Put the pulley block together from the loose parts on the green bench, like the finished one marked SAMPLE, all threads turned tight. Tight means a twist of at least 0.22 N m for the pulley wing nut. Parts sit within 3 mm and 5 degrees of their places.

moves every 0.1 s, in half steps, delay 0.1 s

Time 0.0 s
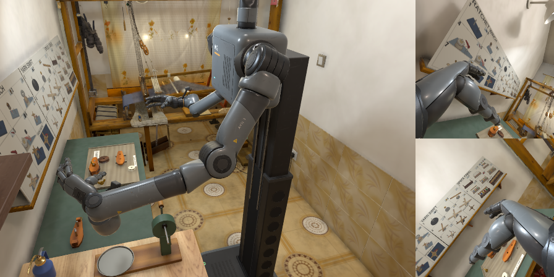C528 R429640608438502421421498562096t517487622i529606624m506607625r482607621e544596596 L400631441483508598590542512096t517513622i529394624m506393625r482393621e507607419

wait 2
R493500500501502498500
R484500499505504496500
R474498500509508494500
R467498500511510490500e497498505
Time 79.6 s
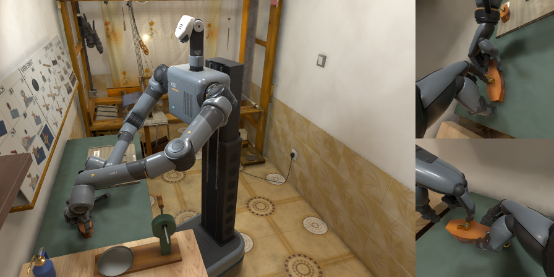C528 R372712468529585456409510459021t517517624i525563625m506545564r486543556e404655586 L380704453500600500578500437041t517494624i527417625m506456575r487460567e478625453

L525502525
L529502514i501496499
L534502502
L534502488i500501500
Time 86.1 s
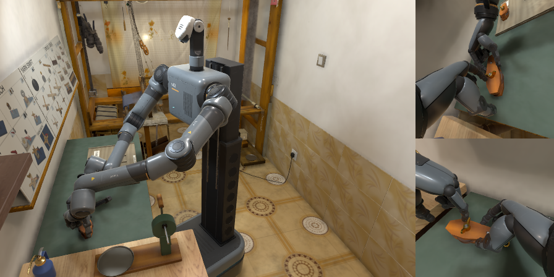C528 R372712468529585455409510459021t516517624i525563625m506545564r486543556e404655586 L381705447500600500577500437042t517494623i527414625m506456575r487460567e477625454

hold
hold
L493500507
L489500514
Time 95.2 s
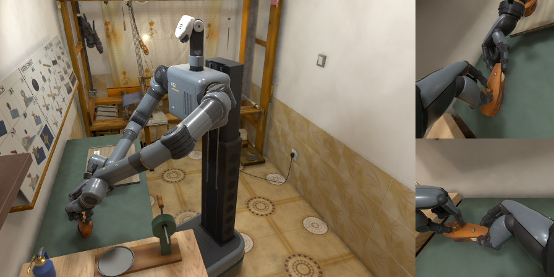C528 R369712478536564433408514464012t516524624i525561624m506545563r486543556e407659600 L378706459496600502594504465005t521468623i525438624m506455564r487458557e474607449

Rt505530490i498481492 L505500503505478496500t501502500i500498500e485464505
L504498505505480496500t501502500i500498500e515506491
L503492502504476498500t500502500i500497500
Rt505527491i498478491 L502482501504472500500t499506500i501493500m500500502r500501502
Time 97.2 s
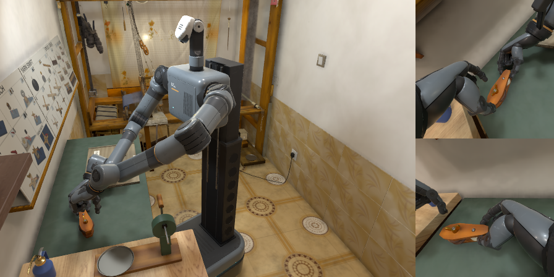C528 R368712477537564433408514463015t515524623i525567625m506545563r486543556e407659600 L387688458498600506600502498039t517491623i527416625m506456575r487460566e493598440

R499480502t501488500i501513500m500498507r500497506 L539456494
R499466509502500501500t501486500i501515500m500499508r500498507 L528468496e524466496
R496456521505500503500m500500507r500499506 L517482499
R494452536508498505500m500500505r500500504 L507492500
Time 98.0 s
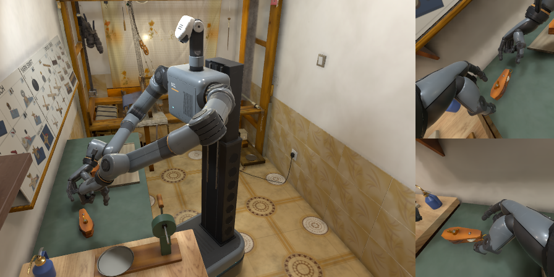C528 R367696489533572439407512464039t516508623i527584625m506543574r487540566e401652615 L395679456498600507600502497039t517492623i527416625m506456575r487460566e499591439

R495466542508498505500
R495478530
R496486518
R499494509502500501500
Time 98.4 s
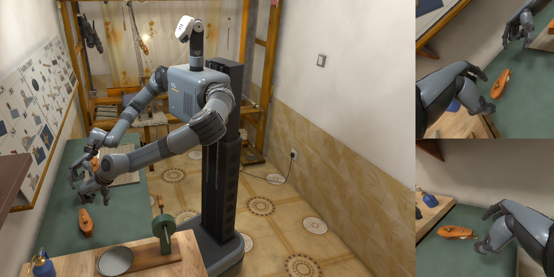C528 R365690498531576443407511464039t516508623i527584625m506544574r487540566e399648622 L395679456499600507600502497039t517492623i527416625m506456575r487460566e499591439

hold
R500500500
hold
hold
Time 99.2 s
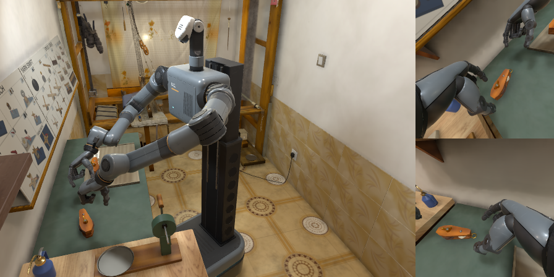C528 R365689498530577443407510464039t516508623i527584625m506544574r487540566e399648622 L395680456499600507600502497039t517492623i527416625m506456575r487460566e499591439

hold
hold
hold
hold
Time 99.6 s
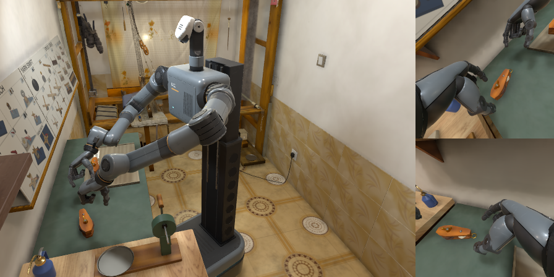C528 R365689498530577443407510464039t516508623i527584625m506544574r487540566e399648622 L395680456499600507600502497039t517492623i527416625m506456575r487460566e499591439

done
